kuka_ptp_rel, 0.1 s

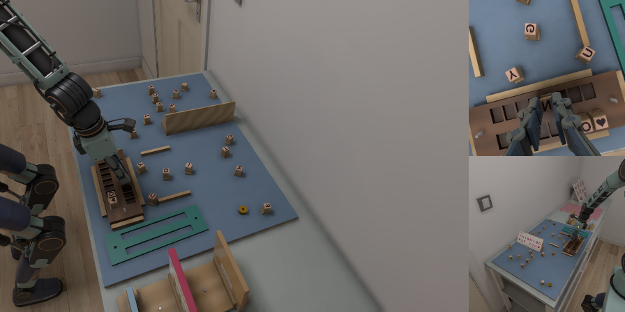R joints 54 31 10 113 11 27 -55, 410 -325 72, 24 -1 -97, -1 -100 0, 17. Torso joints 335. Base. Camera 359 -949 781, 37 59 -72, 90 -43 11

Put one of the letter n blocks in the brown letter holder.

PTP_REL {A1 -0.02, A2 0.28, A3 0.03, A4 0.17, A5 0.02, A6 -0.46, A7 -0.05}
GRIP(11.0)
